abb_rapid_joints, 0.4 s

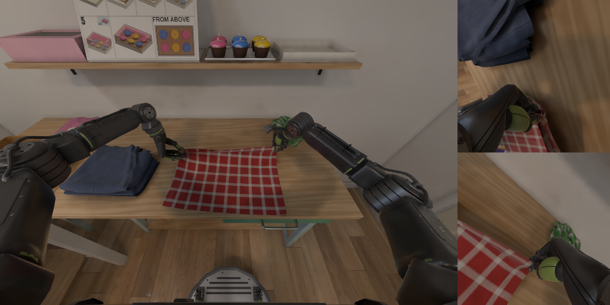R joints 61 36 -58 80 46 -71 35, 615 -222 922, -9 -1 -100, 100 3 -9, 0, tips 14 48 124, 23 53 127, 3 50 127, -13 47 121, -28 49 109. L joints 83 39 -91 64 106 -80 136, 579 208 938, 17 -77 -61, 38 -52 76, 0, tips 16 -45 123, 23 -52 126, 5 -47 126, -12 -47 122, -28 -49 109. Torso joints 457. Base. Head 0 46. Camera 105 0 1427, 70 0 -72, 0 -100 0
T_ROB_R: MoveAbsJ [60.7,36.1,-58.2,80.0,46.2,-71.5,35.2], vmax, fine, tool0;
T_ROB_R: g_MoveTo 0.0;
T_ROB_R: Set_thumb [13.8,48.4,123.6];
T_ROB_R: Set_index [23.2,53.1,126.5];
T_ROB_R: Set_middle [2.8,50.4,127.0];
T_ROB_R: Set_ring [-12.7,47.3,121.2];
T_ROB_R: Set_little [-27.9,49.3,109.0];
T_ROB_L: MoveAbsJ [82.6,39.0,-91.1,63.8,105.8,-79.9,135.5], vmax, fine, tool0;
T_ROB_L: g_MoveTo 0.0;
T_ROB_L: Set_thumb [16.2,-44.9,123.1];
T_ROB_L: Set_index [22.6,-52.2,126.3];
T_ROB_L: Set_middle [4.7,-47.1,125.7];
T_ROB_L: Set_ring [-12.2,-47.4,121.9];
T_ROB_L: Set_little [-27.7,-49.2,109.4];
Set_torso [457.2];
Set_base [0.0,0.0,0.0];
Set_head [0.1,45.8];

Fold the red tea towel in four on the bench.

T_ROB_R: MoveAbsJ [59.0,38.9,-57.7,87.6,43.6,-72.6,39.9], vmax, fine, tool0;
T_ROB_R: g_MoveTo 0.5;
T_ROB_R: Set_thumb [19.2,79.9,106.1];
T_ROB_R: Set_index [18.1,28.8,115.0];
T_ROB_R: Set_middle [4.7,37.6,119.3];
T_ROB_R: Set_ring [-12.7,47.1,121.1];
T_ROB_R: Set_little [-27.9,49.2,109.0];
T_ROB_L: MoveAbsJ [83.3,41.6,-91.1,68.2,105.1,-80.1,136.4], vmax, fine, tool0;
T_ROB_L: Set_thumb [19.7,-73.5,106.9];
T_ROB_L: Set_index [18.4,-30.1,116.5];
T_ROB_L: Set_middle [5.0,-37.0,119.6];
T_ROB_L: Set_ring [-12.2,-47.6,121.9];
T_ROB_L: Set_little [-27.7,-49.4,109.4];
